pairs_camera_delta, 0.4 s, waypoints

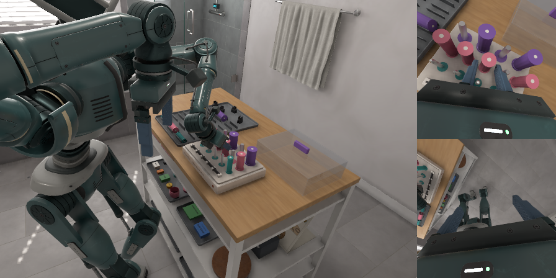R -102 -11 540, -5 84 53, -18 52 -84, 110. L 57 22 1026, 47 35 81, 71 40 -58, 37. Base. Camera 662, 5 -84 -53

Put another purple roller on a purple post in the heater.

R: position x=+0 y=+0 z=+0 | L: position x=+0 y=-4 z=-3 rotation rx=+0.3 ry=+0.0 rz=+0.0 grip=-1 | base forward=+0 left=+0 turn_left=+0.0
